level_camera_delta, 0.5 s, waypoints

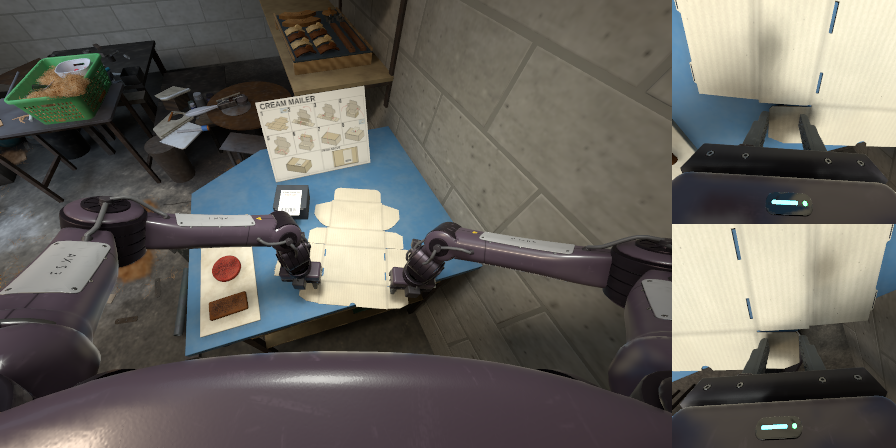R 200 743 252, -6 100 1, 100 6 -7, 43. L -91 744 273, 6 100 -1, 100 -6 -8, 43. Base. Head 0 56. Camera 765, 0 83 56, 100 0 0

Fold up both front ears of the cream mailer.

R503491492500500506499 L497491493500499494499 B500500500 E499500
